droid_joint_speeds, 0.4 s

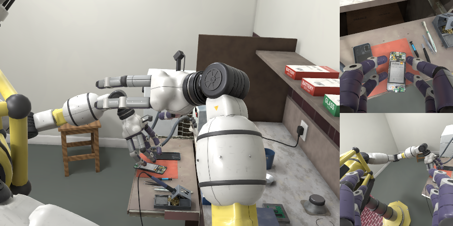R joints 59 37 -21 117 -58 83 -91, 492 -109 568, -20 90 -38, 94 7 -34, 202, tips 29 -117 235, 29 116 235, -29 116 235, -29 -116 235. L joints 39 40 -31 94 65 -79 68, 825 348 69, 34 -41 -85, -77 -64 0, 57, tips 29 41 234, 29 -41 235, -29 -42 235, -29 41 234. Torso joints 594. Camera 31 -970 920, 52 77 -37, 84 -55 4

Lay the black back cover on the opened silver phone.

[0.00, 0.00, 0.00, 0.00, 0.00, 0.00, 0.00, 0.00, 0.000, 0.000, 0.000, 0.000, 0.000, 0.000, 0.000, 0.000, 0.000, 0.000, 0.000, 0.000, 0.03, -0.08, 0.00, 0.11, -0.42, -0.05, 0.78, 0.26, 0.000, 0.105, 0.000, 0.000, -0.105, 0.000, 0.000, -0.104, 0.000, 0.000, 0.105, 0.000, 0.000]
